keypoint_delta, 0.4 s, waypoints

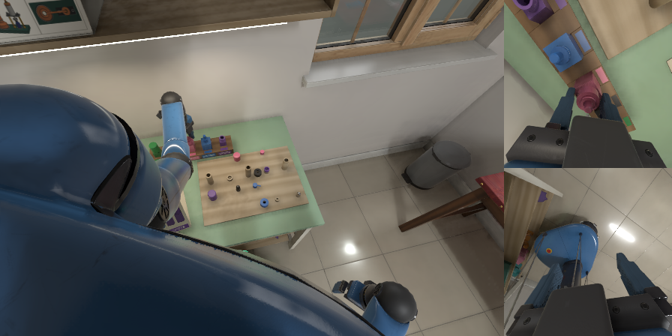R 304 760 -13, 0 100 0, 82 0 -57, 94. L -297 783 615, 1 100 -1, -49 0 -87, 44. Base. Head 30 59. Camera 891, 0 86 51, 100 0 0

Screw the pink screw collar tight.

R500500500 L500500500551501495449501505 B500500500
